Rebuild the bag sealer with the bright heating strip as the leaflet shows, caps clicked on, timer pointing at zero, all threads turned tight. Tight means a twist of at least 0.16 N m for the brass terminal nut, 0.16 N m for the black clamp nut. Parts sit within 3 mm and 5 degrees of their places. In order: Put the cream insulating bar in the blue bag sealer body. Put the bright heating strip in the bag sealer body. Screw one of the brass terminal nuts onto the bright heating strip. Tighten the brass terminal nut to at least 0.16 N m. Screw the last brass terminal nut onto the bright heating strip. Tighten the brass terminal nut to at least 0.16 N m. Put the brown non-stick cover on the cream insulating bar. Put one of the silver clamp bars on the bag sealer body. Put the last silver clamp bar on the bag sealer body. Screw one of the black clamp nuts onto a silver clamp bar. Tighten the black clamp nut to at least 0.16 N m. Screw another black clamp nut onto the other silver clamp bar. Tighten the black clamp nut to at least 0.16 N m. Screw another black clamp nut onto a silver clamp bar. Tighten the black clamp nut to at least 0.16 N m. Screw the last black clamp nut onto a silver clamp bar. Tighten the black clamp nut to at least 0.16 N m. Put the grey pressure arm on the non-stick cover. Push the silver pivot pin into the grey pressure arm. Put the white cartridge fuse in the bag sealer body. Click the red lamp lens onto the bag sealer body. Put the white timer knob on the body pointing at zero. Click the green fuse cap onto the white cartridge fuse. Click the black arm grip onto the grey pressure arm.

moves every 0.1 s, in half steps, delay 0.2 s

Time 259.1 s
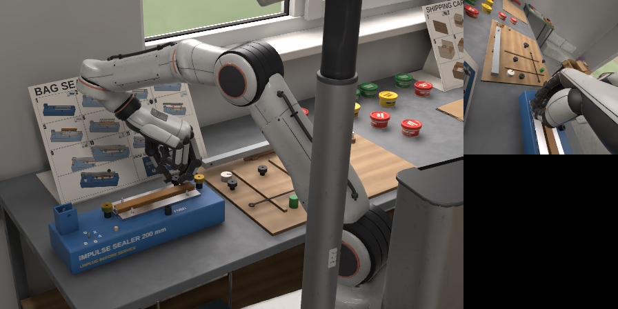C528 R465700597508600498597492476013t520550676i533583678m508584677r486558582l469559574e505614536

R502498498498524500500m500486494r500502498
hold
R502496498500500502500
Rt508527490m499485493r499502499
hold
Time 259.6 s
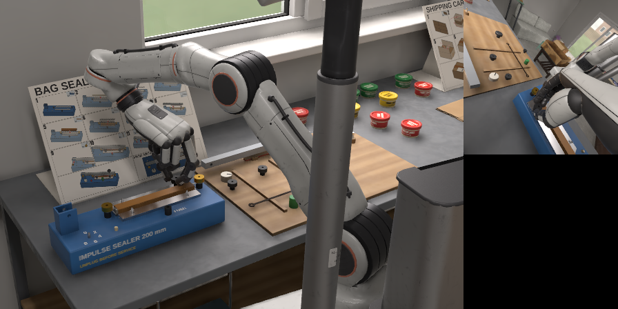C528 R465700597507600496591492460013t519550676i534583678m509585678r486560580l469559572e504619541

hold
R502498498500510500500
R504498498500526500500
R504496498500538500500
R504498500500542500500
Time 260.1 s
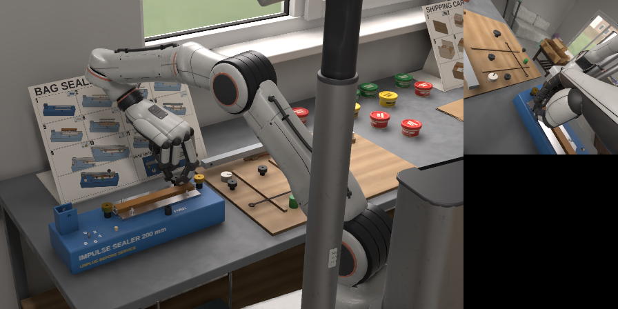C528 R465700597507600496586492449013t519550676i534583678m509585678r485561579l469559572e504620542

R504498500500530502500t509528490
R502496498498514502500
hold
hold
Rt510526490
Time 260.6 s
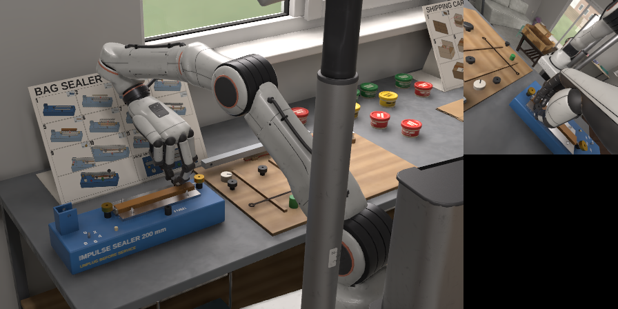C528 R465700598506600494576491435013t519550676i534583678m509585678r485561579l469559572e505623546

Rt505513496i499494498m500493497
Rt499500500i500501500m500500501
Rt500499500m500501500
R502498498t500499500i499502500m500501500
Rt501498500i499502500m500502499
Rt500497500i500502500m500503500
Rt501495500i500504500m500504500r500499502l500499502
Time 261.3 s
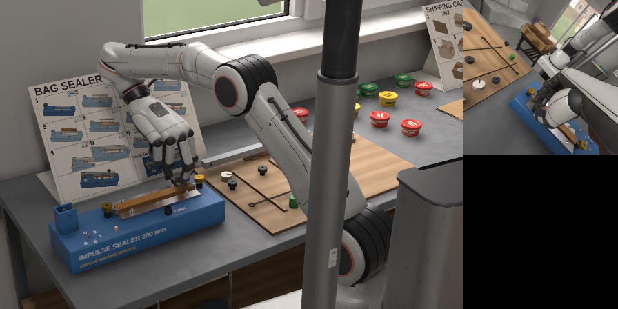C528 R465700597506600494575492435019t519547676i534587678m509587678r485561579l469559572e505623546

Rt502496500m500502500r500497509l501497508
Rr501498506l500498505
Rr501499504l501498508
Rr500497505l501499506
Ri500499500r500497505
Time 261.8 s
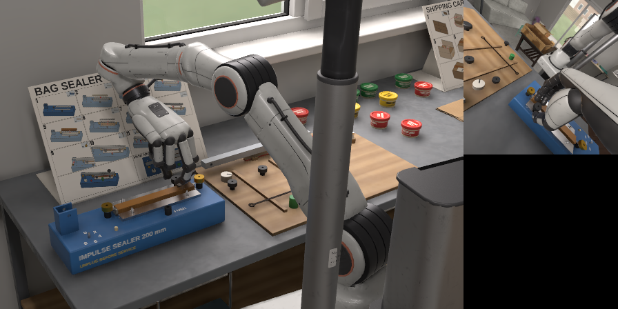C528 R465700597506600494575491435027t521543676i534591678m509590678r486558586l469556580e505623546

Rr500498504
Rr500501502
Rm500499500r500502503
R504496498500472500500t501501501r500501502
R502496496500430500500l500500501
R500496494502404500500
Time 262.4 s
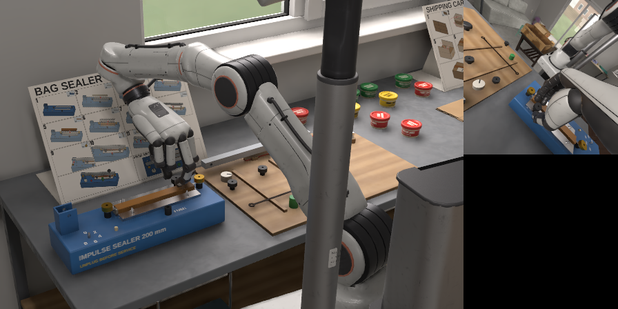C528 R466700598506600494580491441026t521543676i534590678m509590678r486557593l470556584e504622545

R500498494502398500500
R500496494502398500500t500507500i500495500m500494500
R502496494502398500500
R502496494502420502500t500507500i500494500m500494500
R502496496502458502500t500501499i500494500m500500499
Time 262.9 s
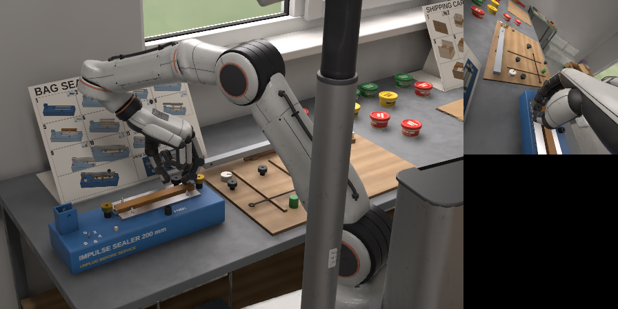C528 R466700597508600501595492529018t522547678i534586678m509585678r486557593l469556585e511605526

R502498498502488500500i500497500
Rt500514496i499495498m500494497r500500499l501500498
Rt501525493i498491496m499488496r500500496l501501496
R500496500500512500500t501525492i498490496m499488496
R502496502500534500500t501525492i498489496m499487495r500500496l501501496
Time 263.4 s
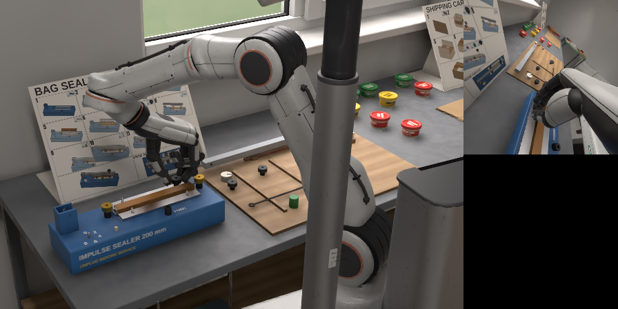C528 R466700597508600503588492547014t522549677i534584678m509585678r486557592l470556583e515601522

R502498504500550500500t501523492r500500496l501501497
R502498502500556500500t503526490i497488495m500487494r500500496l501501497
R504498500500546500500t506529489i497487495m500485493r499501496l500501497
Rt507523492i497491497m500487494r499501496l500500497
R504496498498506500500t509523492m499486494r500501496l500500497
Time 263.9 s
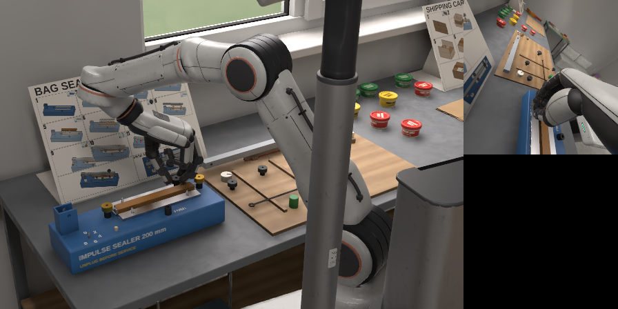C528 R465700597508600501599492512012t517550676i534582677m509585678r486557586l470558578e507609530

Rt510526491i497491497m499484493r500501496l500501497
Rt511530490i497489496m498483493l500501497
R504496498500516502500t512531488i497488495m499482492r499502498
R504496500502546500500l500501498
R504496500500554500500r499502499
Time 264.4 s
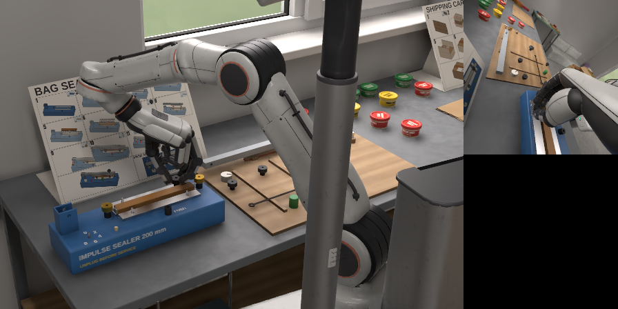C528 R465700597508600500600492505012t517550677i534582677m509585678r486558581l469559573e507611532

R502498498500534500500t513531489r500502499
hold
Rt515531489
hold
Rt509518495i498494498m499489496
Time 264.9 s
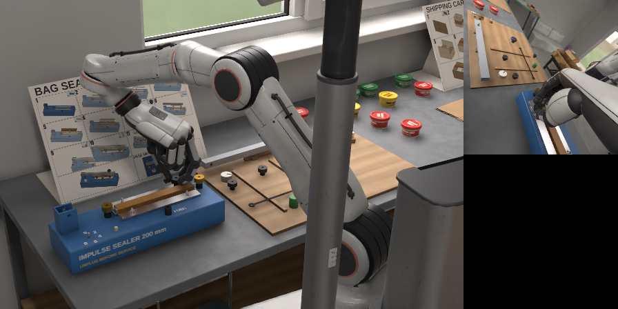C528 R465700597508600498597492478012t516550676i534581677m510586679r486561579l469560572e504615537

Rt501502500i500499500m500499500
Rt500499500i500501500m500501500
R502498498t500499500i500502500m500502500
Rt501498499i499502499m500502499
Rt501498500i500502500m500502500
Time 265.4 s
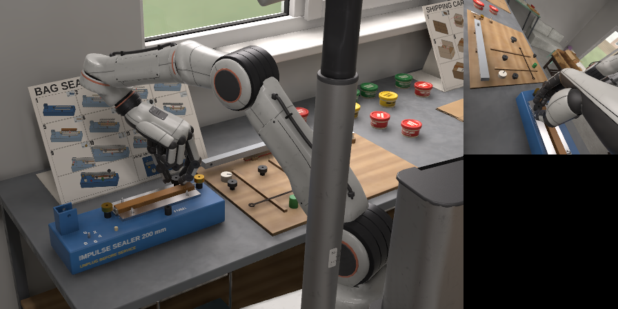C528 R465700597508600498597492477017t515548677i535584677m510588679r486561579l469560572e505615537

Rt503493499i499507500m500505499r500499502l500499502
Rt504495500i499508500m499503499r500497509l501497508
Ri499508500m499501499r500499507l501498505
Rt503500501i500501501r500499504l501498508
Ri500498501m500498500r500500503l501499506
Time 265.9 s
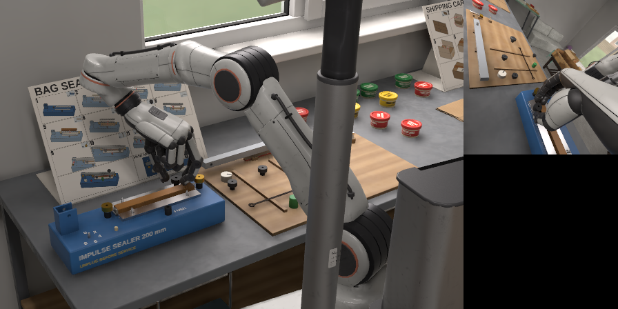C528 R465700597508600498597492477029t519542676i534592677m509592678r486558586l469557578e504616537

Rm500499500
Rr500500503
Rr500500503l500500501
hold
R506488498r500500503
R510466500r500499502
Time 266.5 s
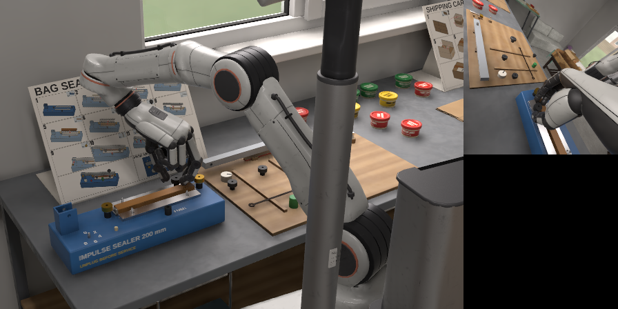C528 R465700597508600498597492477027t521543677i534590678m509590678r486558591l469556584e504616537

R524456501500494502500t500498500i500502500m500502500
R544466502500482502500r500499501
R562482501500472500500
R570488501500468502500
R574494506500468502500
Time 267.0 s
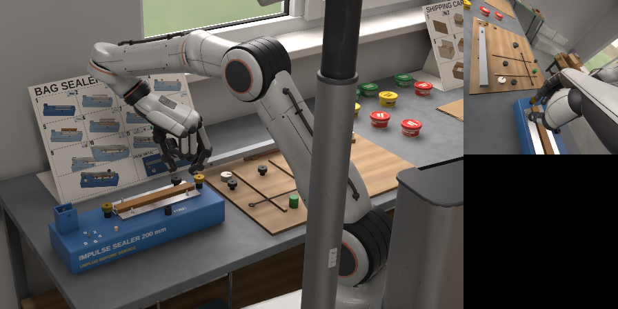C528 R474692598507600499599493489030t521541677i534592678m509592678r486557594l469556584e512607532

R575496512500468500500
R573498520500468500500
R569502527500470500500
R568506531500470500500
R570510531500466500500
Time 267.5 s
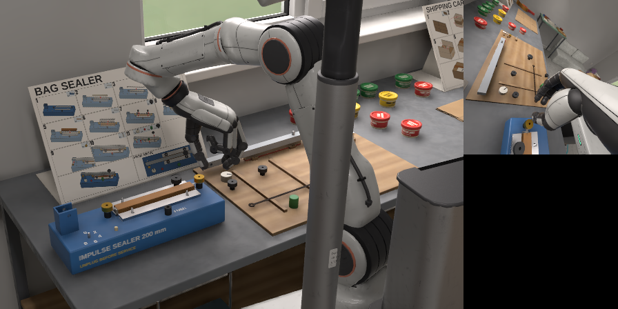C528 R494693603505600500597495522030t521541677i534592678m509592678r486557594l469556584e528596522

R574510530502464502500
R582512530502464502500
R585512528502464500500
R585512524502466500500
R587512520502466500500
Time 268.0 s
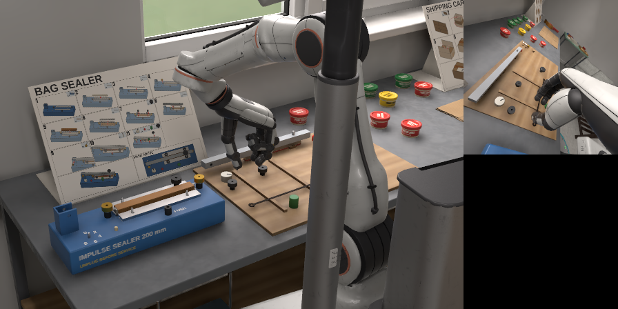C528 R513696611503600500586497551030t521541677i534592678m509592678r486557594l469556584e541590514

R591514514502466502500
R592514506500464502500
R594512493500464500500
R593512481502464500500
R595514469502466500500
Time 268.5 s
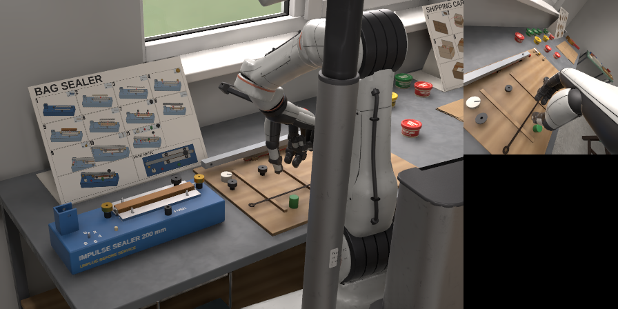C528 R537700613501600499564500577030t521541677i534592678m509592678r486557594l469556584e553588500

R590512464502466500500
R582512462502468500500
R568514467500474500500
R551520475500484498500
R529524487502492498500
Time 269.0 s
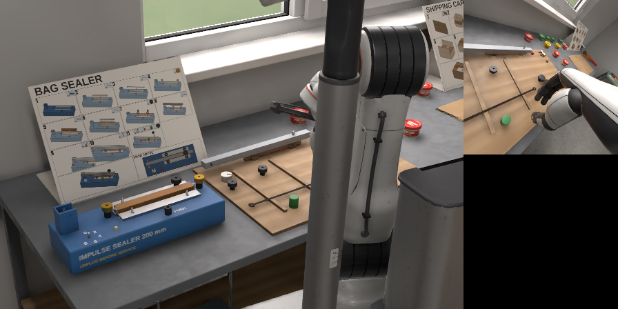C528 R560705604499600499536501593030t521541677i534592678m509592678r486557594l469556584e555589483

R514518493
hold
hold
hold
hold
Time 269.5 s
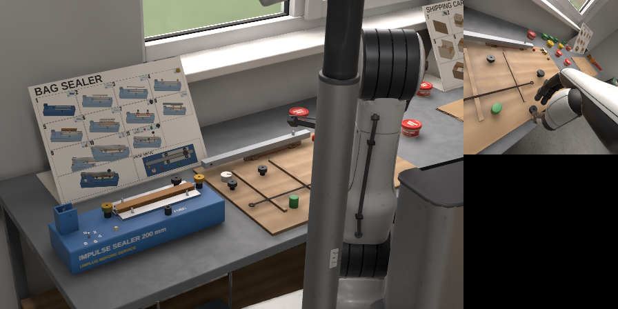C528 R563708603500600500534500594030t521541677i534592678m509592678r486557594l469556584e554589483

R500500500
hold
hold
R500512500
R500524500
R500526500
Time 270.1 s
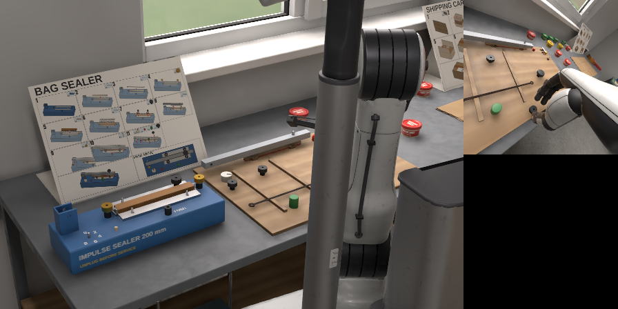C528 R563708603500600500534500594030t521541677i534592678m509592678r486557594l469556584e554588484

R500522500
R500520500
R500518498
R500512498
hold
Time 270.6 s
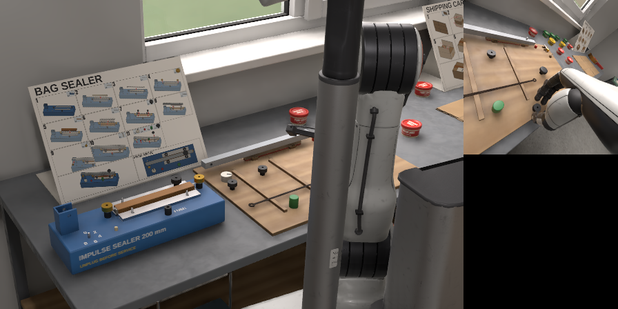C528 R563715603500600500534500594030t521541677i534592678m509592678r486557594l469556584e554588489

hold
R500498500t501505500i500496500m500497500
Rt501507500i500494500m500495500
Rt500507500i500494500
Rt500506500i500494500m500495500
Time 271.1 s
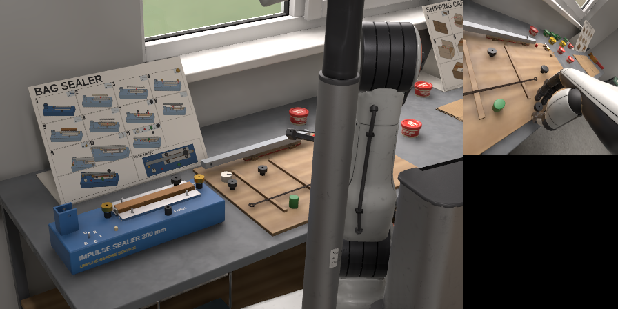C528 R563716603500600500534500594027t521543677i534590678m509591678r486557594l469556584e554588489

Rt500506500i500494500m500495500
Rt500503499i500498500m500499500
Rt501508497i499497498m500498498r500500498l501500499
Rt501514495i498495497m499495497r500500496l501501496
R500496500t502517495i498493497m499493497r500500496
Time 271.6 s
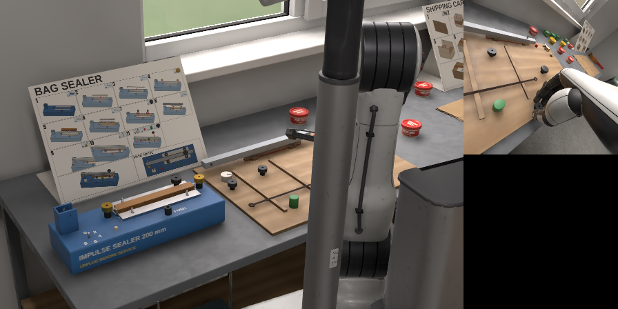C528 R563716603500600500534500594017t521547678i534585679m509587679r486557594l469556584e554588489

R502480500t502515495r500500496l501501496
R502464502r500500496l501501497
R500458500r500500496l500501497
R500464500t502514496r499501496l500501497
R500480500r499501496l500501497
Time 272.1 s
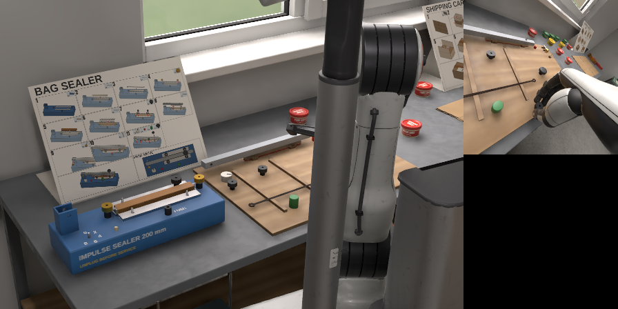C528 R563710603500600500534500594015t521550676i533585678m508587678r486557587l470558578e554588484

hold
Rr500501496l500501497
R500500500
R498498500500498500500
R486496505500488500500r500502498l500500499
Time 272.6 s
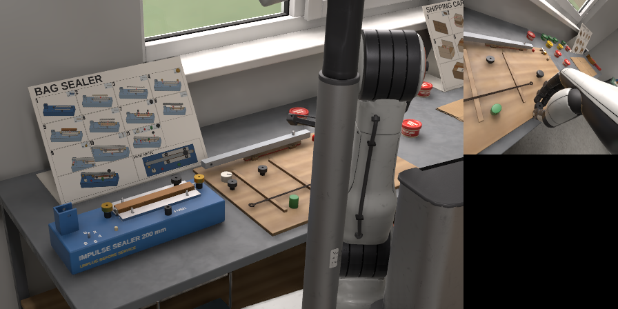C528 R563707603500600500534500594015t521550676i533585678m508587678r486558582l469559574e554589482

R475494511500476500500
R465492516500468500500
R461492518500466500500
R463490518500466500500
R463492516500464502500
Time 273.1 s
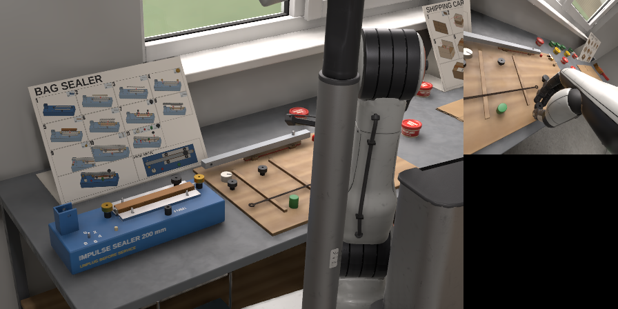C528 R556706606501600499513500599015t521550676i533585678m508587678r486560579l469559573e554588484

R463492514502464502500
R463492514502466502500
R463490512500466504500
R462490510500464504500
R460490510500462504500
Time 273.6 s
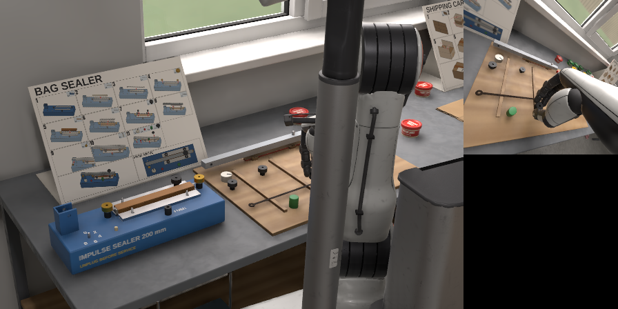C528 R546704610502600500480501598015t521550676i533585678m508587678r486560579l469559573e554588489

R460490510500462502500
R458490508500464502500
R452490504500464504500t501514496m500492497r499501500
R452490502500464504500
R454490502500464502500
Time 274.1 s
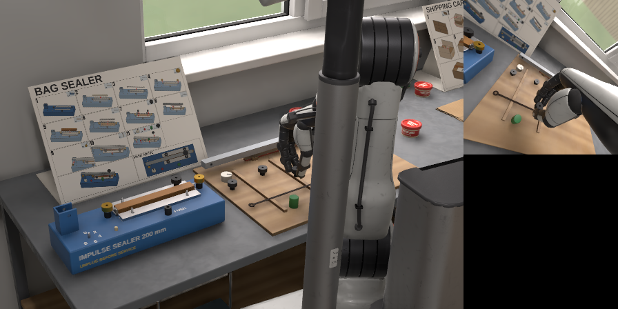C528 R536702612502600500450501587015t521550676i533585678m508587678r486560579l469559573e554588496

R454490498498462502500
R456490496498462502500
R458492494500462504500
R458492494500464504500
R458490492498464502500
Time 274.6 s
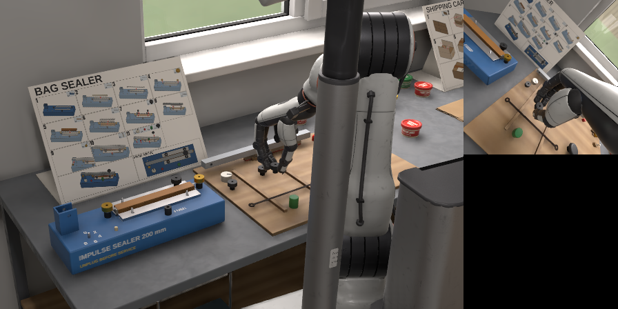C528 R523699612501600500423501564015t521550676i533585678m509587678r485561580l469559573e554588503

R457490490498464502500
R459492488498462502500
R459492488498462502500
R461490488498464502500
R461490486498464502500
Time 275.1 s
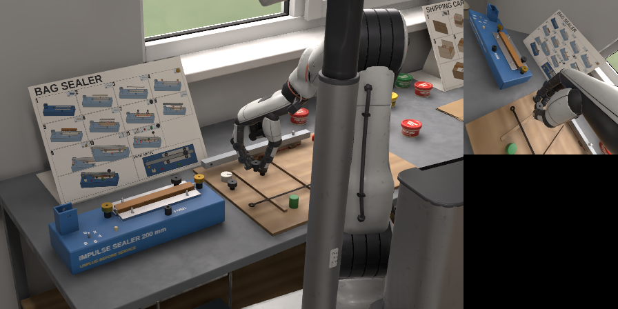C528 R511697609500600501405500531015t520550676i533585678m509587678r485561580l469559573e553589511

R463492484500464500500
R463492484498462500500
R463492484498462502500
R465492484498464502500
R467492484498464500500
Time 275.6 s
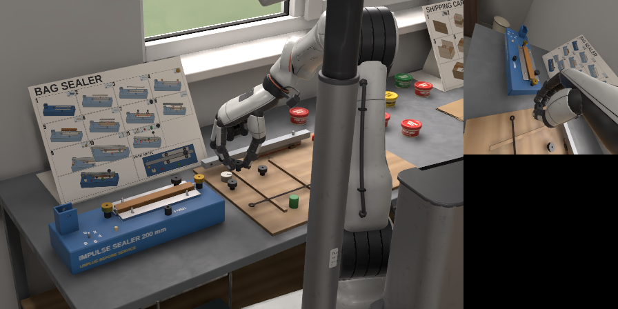C528 R501695606500600501400500499015t520550676i533585678m509587678r485561580l469559573e550590518

R469492483498464500500
R469494483498464500500
R467494482498464500500
R465494480498464500500
R463494476498464500500
